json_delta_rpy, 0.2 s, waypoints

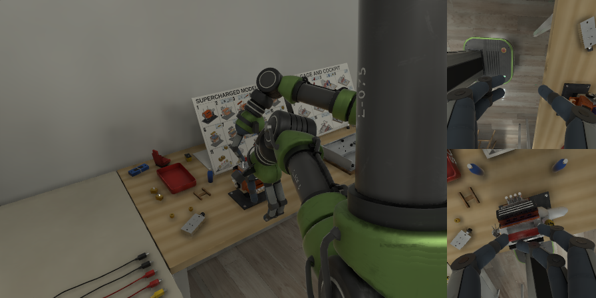R 542 3 937, 0 -2 -100, -18 -98 2, 25, tips 0 -27 145, 12 32 147, -12 -2 142. L 321 127 952, 0 0 -100, 100 -4 0, 51, tips 0 35 145, 12 -33 147, -12 -34 147. Base. Camera -102 480 1421, 75 -44 -50, -52 -85 -3

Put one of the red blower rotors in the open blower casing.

{"right": {"position": {"x": 0.4, "y": 4.5, "z": -2.0}, "rotation": {"roll": 0.2, "pitch": 0.2, "yaw": 0.0}, "grip": 0.08, "thumb": {"thumb_x": 0.0, "thumb_y": 9.3, "thumb_z": -2.2}, "index": {"index_x": 0.0, "index_y": -15.7, "index_z": -3.8}, "middle": {"middle_x": 0.0, "middle_y": 0.6, "middle_z": -0.3}}, "left": {"position": {"x": 0.8, "y": -0.4, "z": -0.2}, "rotation": {"roll": -0.1, "pitch": 0.2, "yaw": -0.5}, "thumb": {"thumb_x": 0.0, "thumb_y": 0.7, "thumb_z": 0.4}, "index": {"index_x": 0.0, "index_y": 0.4, "index_z": 0.0}, "middle": {"middle_x": 0.0, "middle_y": 0.3, "middle_z": 0.0}}, "base": {"forward": -0.1, "left": 0.0, "turn_left": 0.0}}
